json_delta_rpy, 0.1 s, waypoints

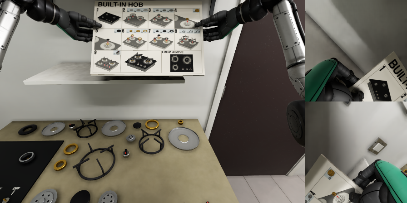R 688 -194 639, 31 94 -17, 82 -35 -46, 0, tips 15 40 124, 22 53 126, 5 52 124, -13 50 121, -27 53 109. L 696 192 636, 32 -93 -18, -81 -37 46, 0, tips 16 -38 124, 21 -52 125, 5 -51 123, -12 -48 121, -28 -50 109. Base. Camera 98 -2 655, 86 -2 -51, -2 -100 0

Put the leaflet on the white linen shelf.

{"right": {"position": {"x": 16.6, "y": -0.9, "z": -8.5}, "rotation": {"roll": -1.1, "pitch": 0.0, "yaw": -0.1}, "thumb": {"thumb_x": 0.0, "thumb_y": 21.3, "thumb_z": -9.2}, "index": {"index_x": -2.1, "index_y": -16.5, "index_z": -7.5}, "middle": {"middle_x": -0.5, "middle_y": -3.6, "middle_z": -1.7}, "ring": {"ring_x": 0.7, "ring_y": -3.2, "ring_z": -1.6}, "little": {"little_x": 0.0, "little_y": -0.2, "little_z": -0.1}}, "left": {"position": {"x": 15.9, "y": 1.7, "z": -8.7}, "rotation": {"roll": 0.5, "pitch": -0.2, "yaw": 1.2}, "thumb": {"thumb_x": 1.2, "thumb_y": -21.6, "thumb_z": -9.1}, "index": {"index_x": -1.1, "index_y": 10.6, "index_z": -4.3}, "middle": {"middle_x": -0.3, "middle_y": 3.2, "middle_z": -0.9}, "ring": {"ring_x": 0.7, "ring_y": 2.8, "ring_z": -1.4}, "little": {"little_x": 1.3, "little_y": 0.6, "little_z": -0.9}}, "base": {"forward": 0.1, "left": -0.4, "turn_left": 0.0}}
